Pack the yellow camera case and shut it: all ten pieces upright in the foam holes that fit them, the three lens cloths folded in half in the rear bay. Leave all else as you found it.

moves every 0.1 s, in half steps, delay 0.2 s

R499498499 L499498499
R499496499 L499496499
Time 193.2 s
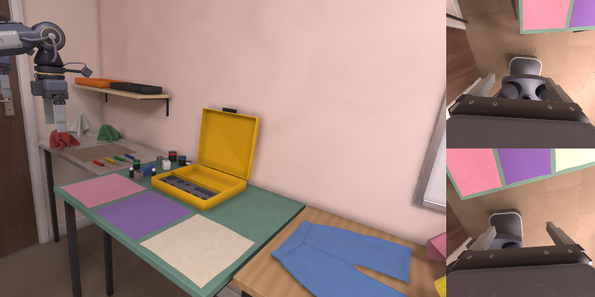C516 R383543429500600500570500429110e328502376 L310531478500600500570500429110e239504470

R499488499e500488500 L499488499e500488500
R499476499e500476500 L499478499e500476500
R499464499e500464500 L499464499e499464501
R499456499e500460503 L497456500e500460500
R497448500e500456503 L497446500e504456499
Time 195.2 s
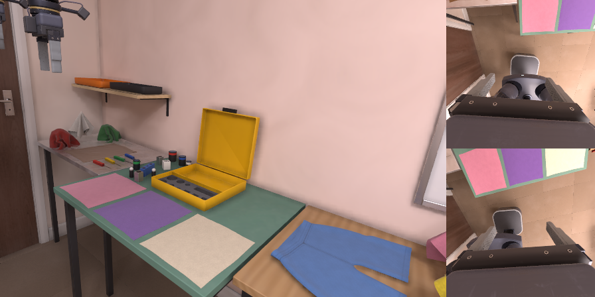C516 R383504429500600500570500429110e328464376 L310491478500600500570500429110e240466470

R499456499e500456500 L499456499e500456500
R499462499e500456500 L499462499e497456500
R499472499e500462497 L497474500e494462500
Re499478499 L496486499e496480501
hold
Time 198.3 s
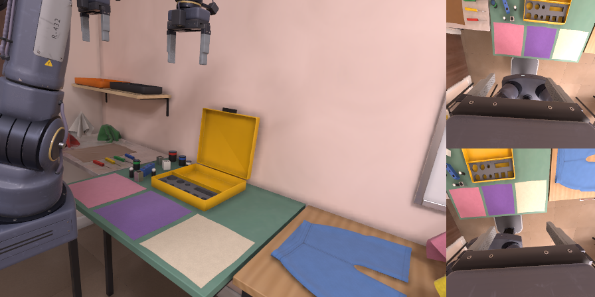C516 R472494438500600500580500440110e425452377 L392481476500600500580500440110e323454458

hold
hold
hold
hold
hold
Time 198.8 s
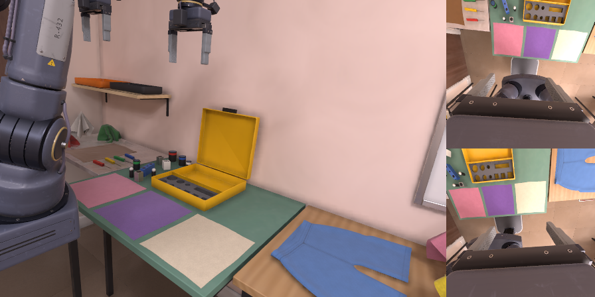C516 R472493438500600500580500440110e425452377 L392481476500600500580500440110e323454458

B501500500
B509499500
B523498500
B539498500
B552497500
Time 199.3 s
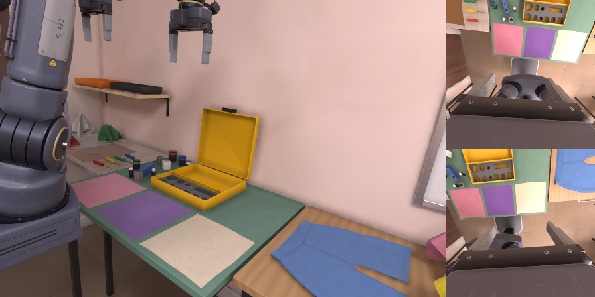C516 R473493440500600500580500440110e428452380 L394480478500600500580500440110e326454461

B559496501
B560496501
B557496501
B549497500
B536497500
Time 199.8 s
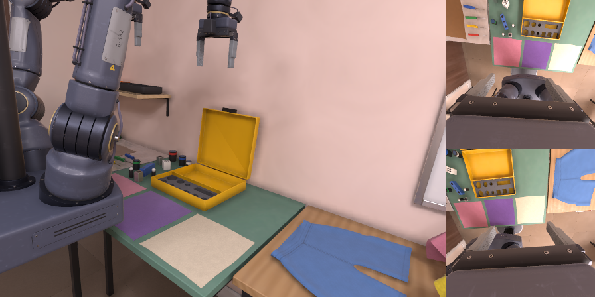C516 R493494463500600500580500440110e446452402 L413481501500600500580500440110e344454482

B518499500
hold
hold
hold
hold
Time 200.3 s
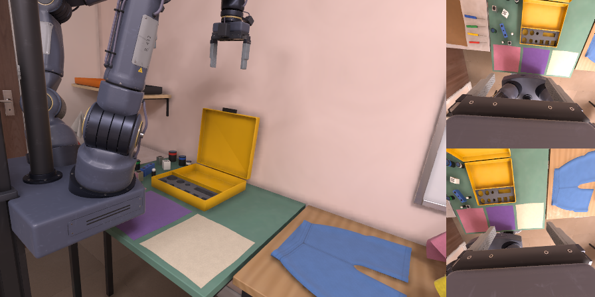C516 R498493469500600500580500440110e452452408 L419481507500600500580500440110e350454489

hold
hold
hold
L497506500500500500460
L499516504500500500460
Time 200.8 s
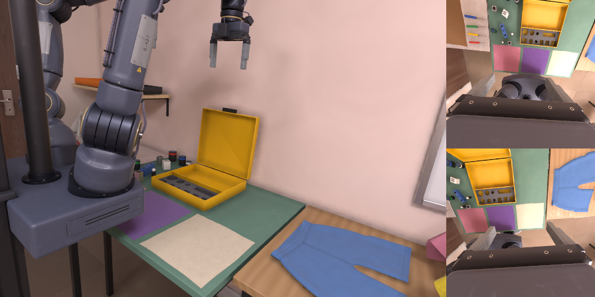C516 R499493470500600500580500440110e452452409 L419481508500600500580500440110e350454489

L499532513500500500460
L497548517
L499566524500500500460
L500578528500500500471
L499588533
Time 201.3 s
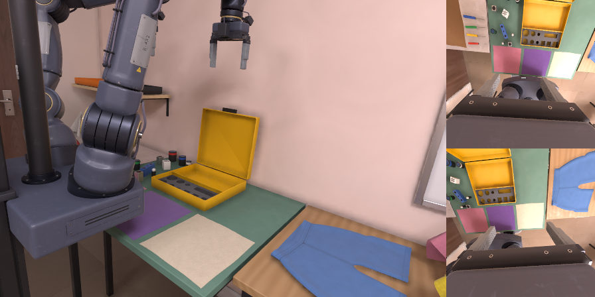C516 R499493470500600500580500440110e452452409 L419491512500600500580500440074e348454490

L499588533
L499588533
L499590533501500499500
L499590533
L499590533
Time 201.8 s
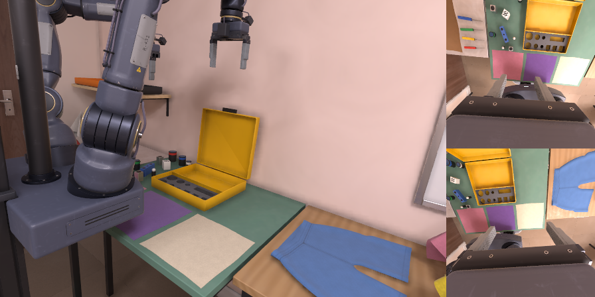C516 R499493470500600500580500440110e452452409 L420514520499600500580500440060e347455492

L500588534
L500590534
L499588533
L499590533
L499588533
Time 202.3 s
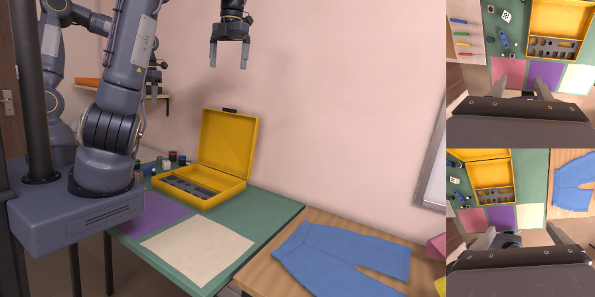C516 R499493470500600500580500440110e452452409 L420538529500600500580500440060e352457497

L499592533
L502588533
L500590534
L499586533
L499584530
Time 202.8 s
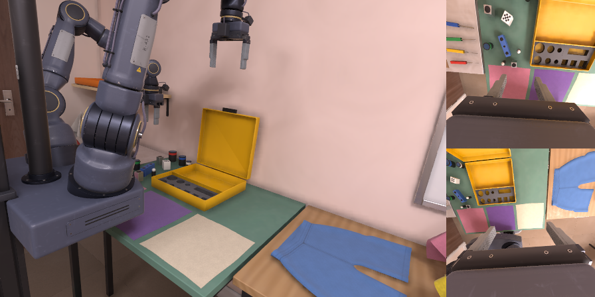C516 R499493470500600500580500440110e452452409 L420561538500600500580500440060e360463507

L499572527
L499558521
L500538514
L499524507
L500508503
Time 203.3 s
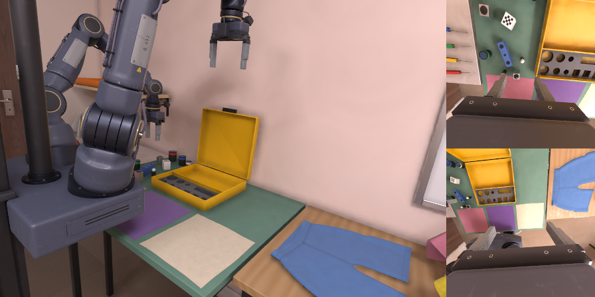C516 R499493470500600500580500440110e452452409 L420579545500600500580500440060e367470515

hold
L499498499
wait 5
L499496499
hold
hold
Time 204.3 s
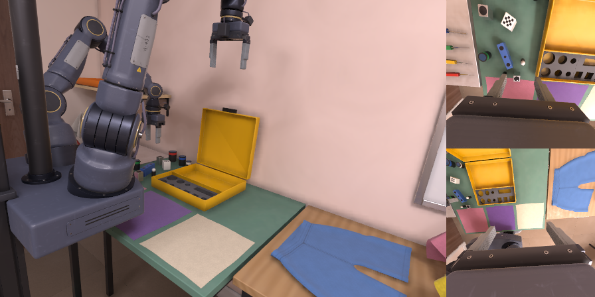C516 R499493470500600500580500440110e452452409 L420580545500600500580500440060e368470516

hold
L499506499500500500476
L499512496
L499526496
L500536497
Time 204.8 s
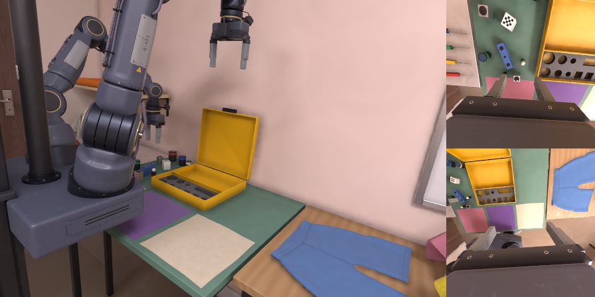C516 R499493470500600500580500440110e452452409 L420581545500600500580500440051e368471516

L500550497
L501560496
L501568496
L501570496
L503570497
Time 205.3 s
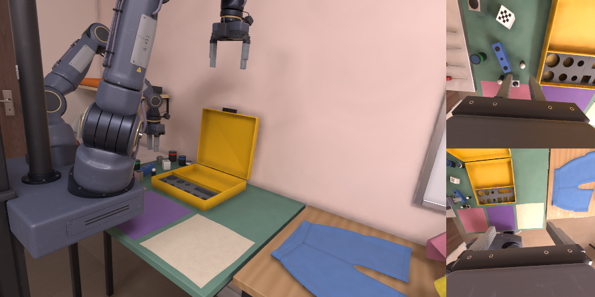C516 R499493470500600500580500440110e452452409 L420594544500600500580500440036e374477521

L501566496
L501568496
L501562496e526544522
L501556496
L501546496
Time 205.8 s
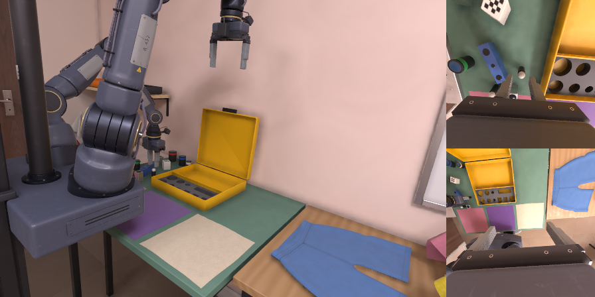C516 R499493470500600500580500440110e452452409 L421612544500600500580500440036e383487526

L500530497
L499516499
L499506499
hold
hold
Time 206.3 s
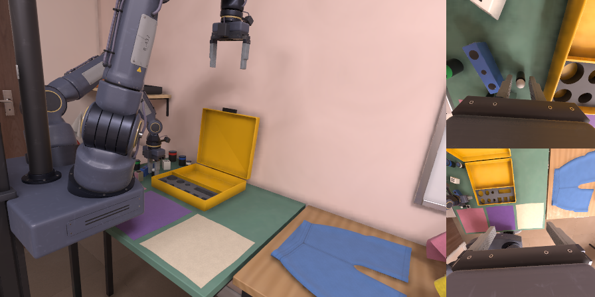C516 R499493470500600500580500440110e452452409 L421620544500600500580500440036e386493528

hold
L500498500500500500496
hold
hold
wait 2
L499500499501500499496
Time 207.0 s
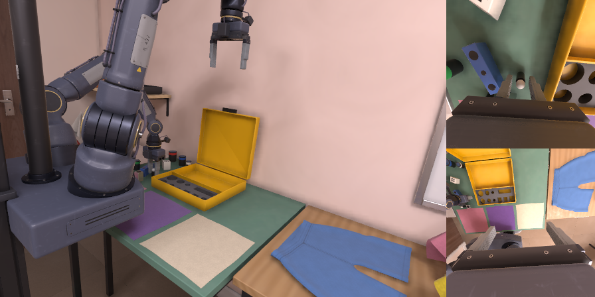C516 R499493470500600500580500440110e452452409 L422620544500600500580500440032e386493528

hold
L499498499500500500496
hold
L499498499500500500496
hold
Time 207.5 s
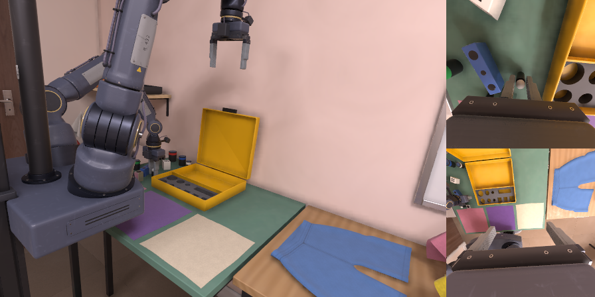C516 R499493470500600500580500440110e452452409 L421620544500600500580500440024e386493528

L499498499500500500496
hold
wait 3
L499492499
L499480499
L500462497
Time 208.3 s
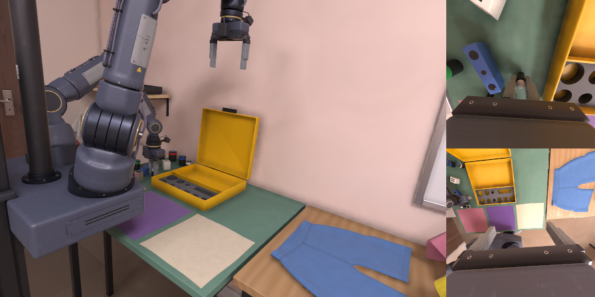C516 R499493470500600500580500440110e452452409 L421619544500600500580500440019e386492528

L500446497
L506426494
L517420489
L542434474
L565462457
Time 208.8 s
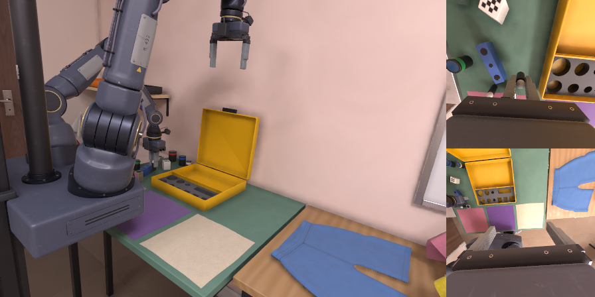C516 R499493470500600500580500440110e452452409 L423604543500600500580500440019e381482523

L579484448
L586494447
L584500445
L586500444
L586500444500500497500
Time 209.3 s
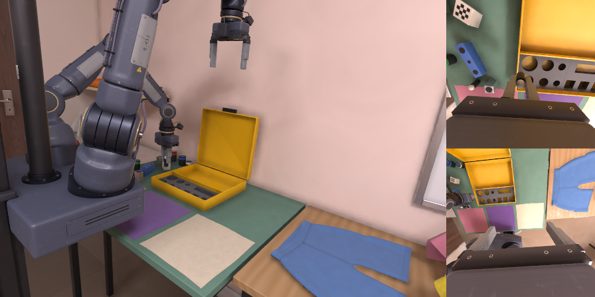C516 R499493470500600500580500440110e452452409 L443600531500600500580500440019e392483516

L583500447e552528478
L576512451
L566528458
L541546473
L517552489
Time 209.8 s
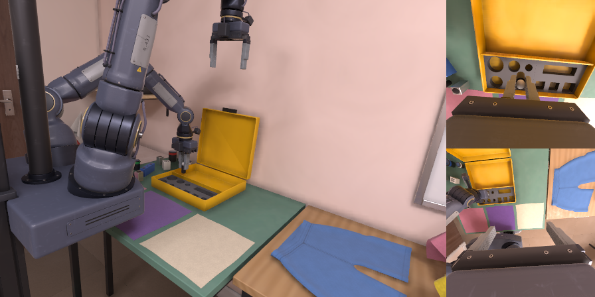C516 R499493470500600500580500440110e452452409 L463602518500600500580500440019e407490510

L500542500
L496526501
L497512500
hold
hold
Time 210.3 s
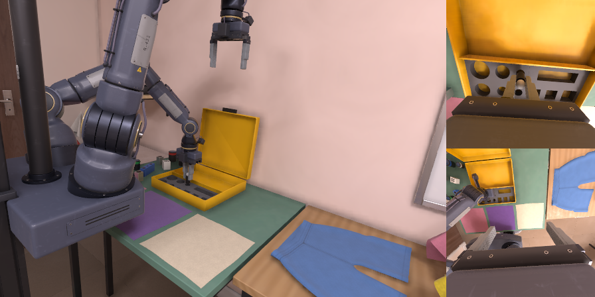C516 R499493470500600500580500440110e452452409 L466612517501600500580499440019e411496510

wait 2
L497502500
L497506500
L497510500
L497510500
L497512500
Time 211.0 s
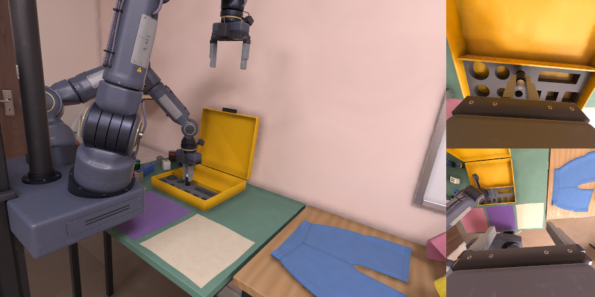C516 R499493470500600500580500440110e452452409 L466613517501600500580500440019e412497510

L499512499
L499512499
L499510499
L497510500
L497508500
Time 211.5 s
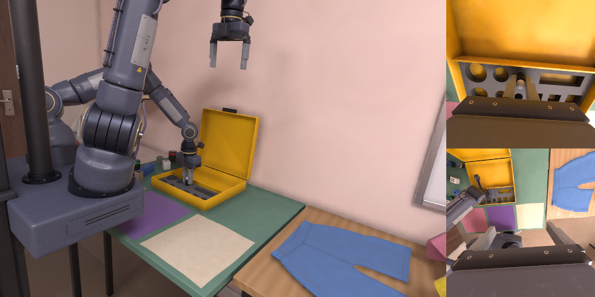C516 R499494470500600500580500440110e452452409 L466617517501600500580499440019e413500510

hold
hold
L499500499
hold
hold
L497498500500500500515
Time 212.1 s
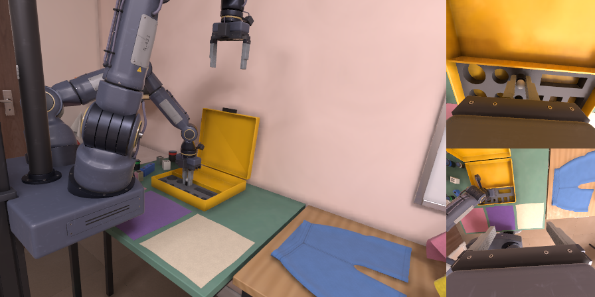C516 R499493470500600500580500440110e452452409 L466618517501600500580499440019e414500510

hold
hold
hold
hold
hold
hold
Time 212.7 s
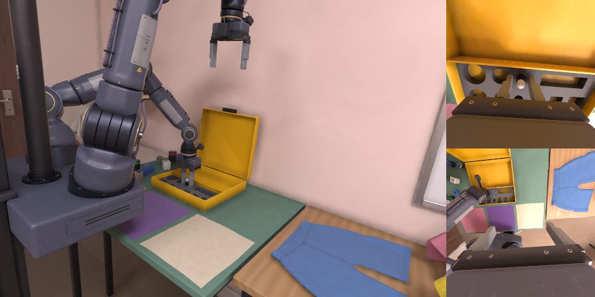C516 R499493470500600500580500440110e452452409 L465618517501600500580500440034e414500510

hold
L499490499
L499480499
L499462499
L493448501
L475442509
L449448518
L425466528
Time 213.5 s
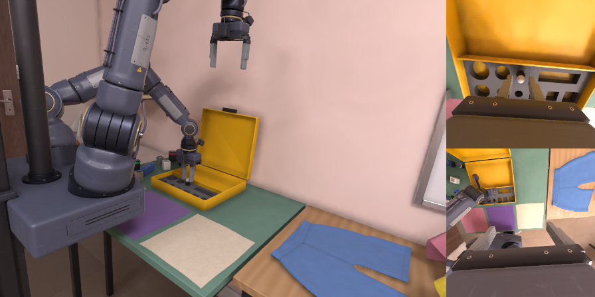C516 R499494470500600500580500440110e452452409 L465610517501600500580499440034e409493510

L410486532
L404498535
L403500534
L403500534
L404498532
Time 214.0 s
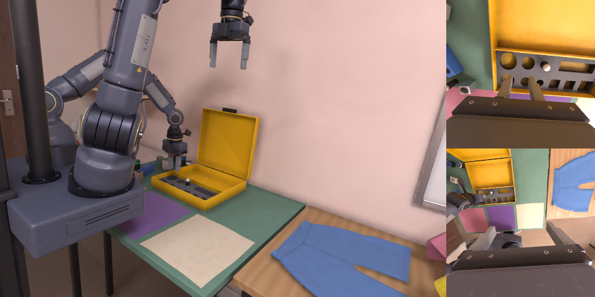C516 R499493470500600500580500440110e452452409 L445604524501600500580499440034e395483515

L403498534
L406498534e438488526
L404500535500500503500e437490525
L406500534
L406500534
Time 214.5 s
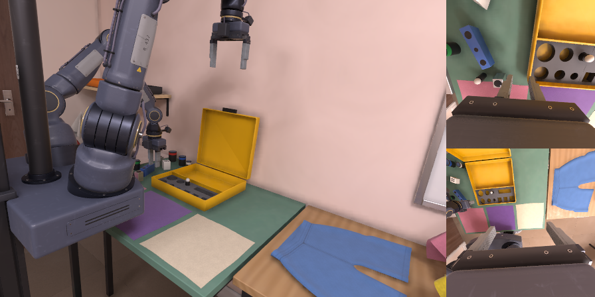C516 R499493470500600500580500440110e452452409 L420604533501600500580499440034e379478521

L408504531
L421526526
L441550520
L466562512
L489560503
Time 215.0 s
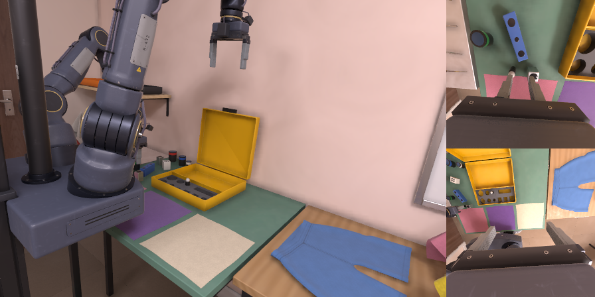C516 R499493470500600500580500440110e452452409 L398608541500600500580500440034e368480526

L499542499
L500526497
L499510499
hold
hold
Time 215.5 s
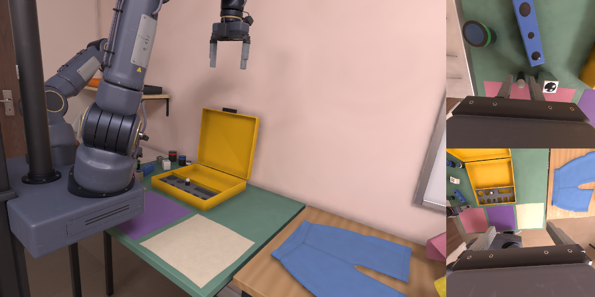C516 R499493470500600500580500440110e452452409 L396619542500600500580500440034e373487530

L500498497500500500496
hold
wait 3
L499500499500500500496
hold
L500500500500500500496
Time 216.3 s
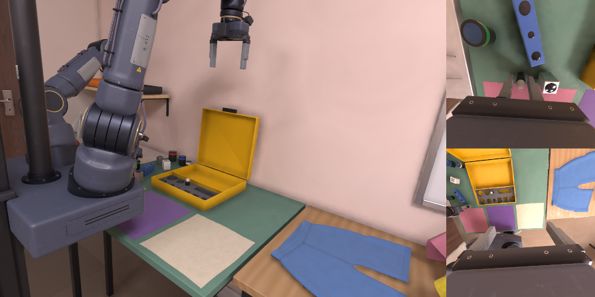C516 R499493470500600500580500440110e452452409 L396619542500600500580500440026e373487530

L500498500
L499498499500500500496
hold
L499498499500500500496
hold
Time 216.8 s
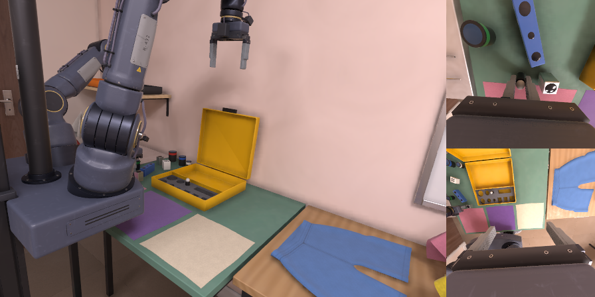C516 R499493470500600500580500440110e452452409 L396620542500600500580500440020e373487530

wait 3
L500492497
L500480497
L499462499
L499446499
L506430494
